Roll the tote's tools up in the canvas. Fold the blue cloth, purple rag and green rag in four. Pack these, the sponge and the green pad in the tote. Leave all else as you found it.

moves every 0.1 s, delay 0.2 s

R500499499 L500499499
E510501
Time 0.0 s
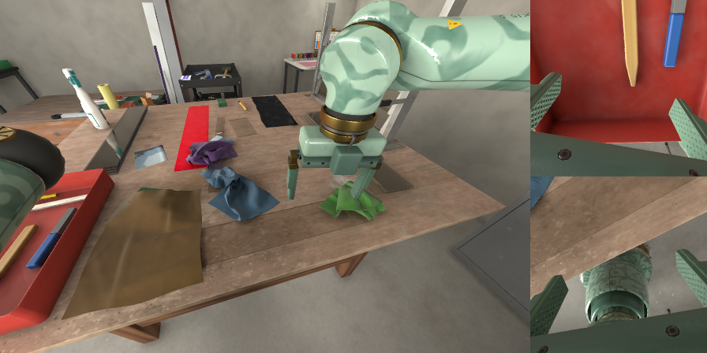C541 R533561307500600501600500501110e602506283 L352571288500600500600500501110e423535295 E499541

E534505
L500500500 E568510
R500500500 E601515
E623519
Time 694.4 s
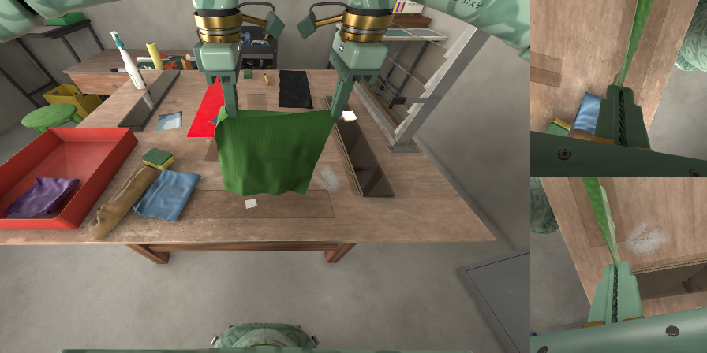C550 R543549336499600500499500600001e599514293 L489550335501600500500500400003e428505295 E500550

R502492500 L497492500
L498497501
R503500500
hold
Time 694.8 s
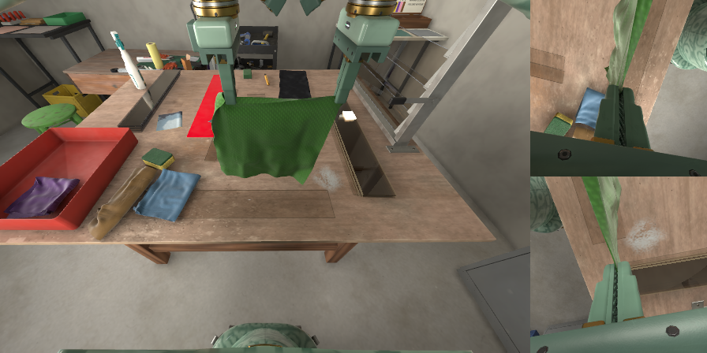C550 R543543335499600500500500600001e597509292 L489544335501600500500500400003e430501294 E500550

hold
hold
hold
hold
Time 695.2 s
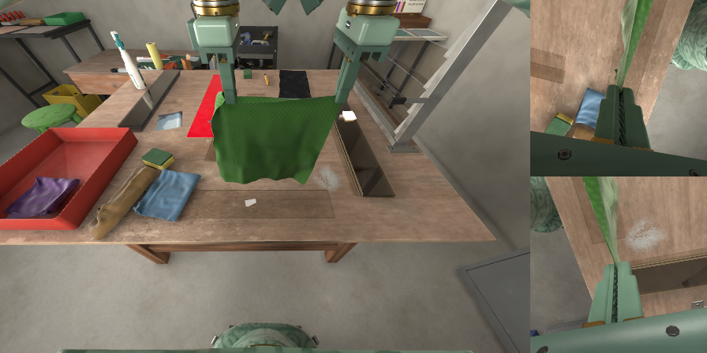C550 R543543335499600500499500600001e597509292 L489544335501600500500500400003e430501294 E500550

hold
hold
hold
hold
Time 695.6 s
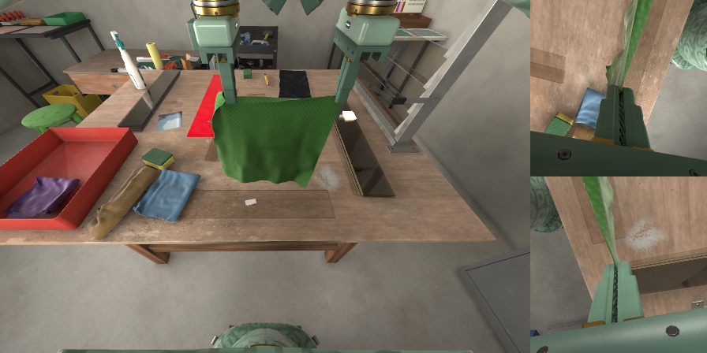C550 R543543335499600500499500600001e597509292 L489544335501600500500500400003e430501294 E500550

hold
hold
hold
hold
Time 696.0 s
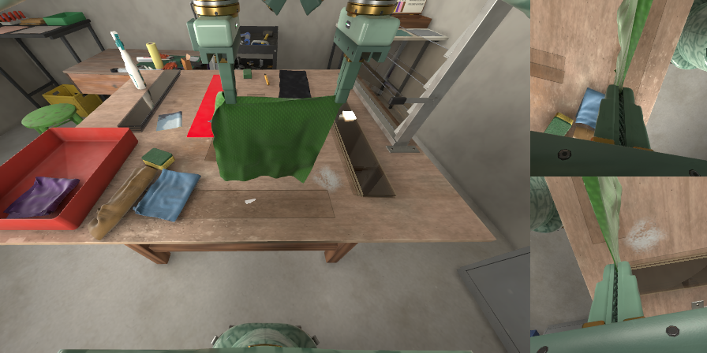C550 R543543335499600500500500600001e597509292 L489544335501600500500500400003e430501294 E500550

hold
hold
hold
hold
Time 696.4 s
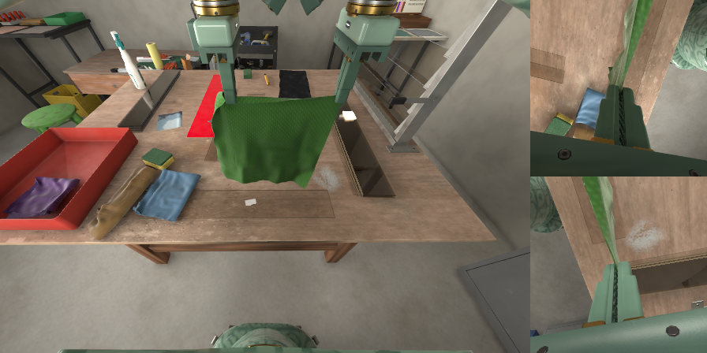C550 R543543335499600500500500600001e597509292 L489544335501600500500500400003e430501294 E500550

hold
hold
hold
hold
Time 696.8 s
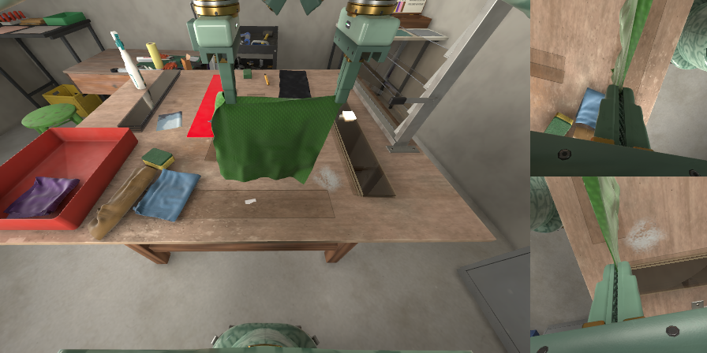C550 R543543335499600500499500600001e597509292 L489544335501600500500500400003e430501294 E500550

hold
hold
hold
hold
